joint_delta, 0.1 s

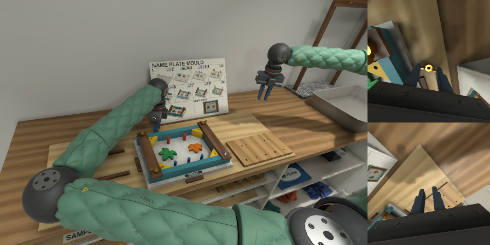R joints 112 43 -98 113 -73 90 -82, 683 -125 181, 0 0 -100, -47 -88 0, 19. L joints 88 62 -85 108 90 -93 -72, 739 377 37, 0 0 -100, 89 -46 0, 38. Torso joints 484. Camera 26 570 647, 73 -33 -60, -35 -93 9

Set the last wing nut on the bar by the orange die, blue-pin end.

L505499504500505493506462
